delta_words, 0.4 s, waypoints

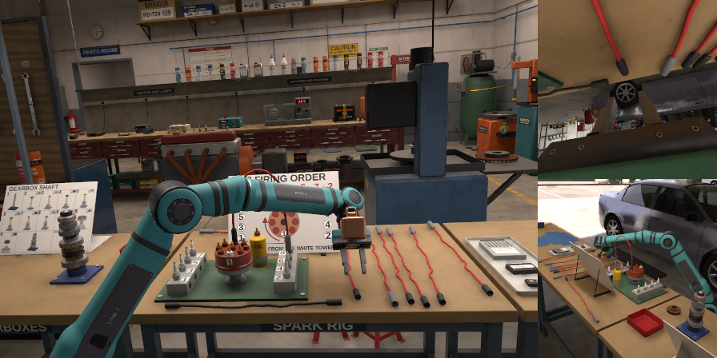R 209 528 1077, -5 67 -74, 100 0 -7, 38. Base. Camera 598, -2 22 97, 100 7 0

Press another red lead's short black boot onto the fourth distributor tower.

R down 12 near 2 tipnear 1 B500501500
